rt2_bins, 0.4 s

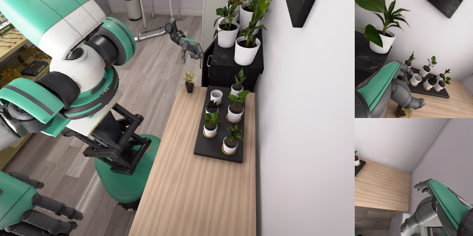R 371 -380 364, 2 14 -99, 99 -15 0, 96, tips 15 -12 123, 21 106 124, 4 106 125, -13 107 122, -28 104 102. L 374 364 187, 36 -84 -41, -92 -39 0, 48, tips 15 -3 124, 15 -89 125, 7 -44 74, -10 -40 66, -22 -39 59. Camera 645 -356 723, -30 54 -79, 91 40 -7

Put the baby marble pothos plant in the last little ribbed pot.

0 128 128 128 128 128 128 0 128 128 128 128 128 128 128 128 128 128 128 128 128 128 128 116 154 66 119 124 95 127 128 128 128 128 128 128 128 128 128 128 128 128 128 128 128
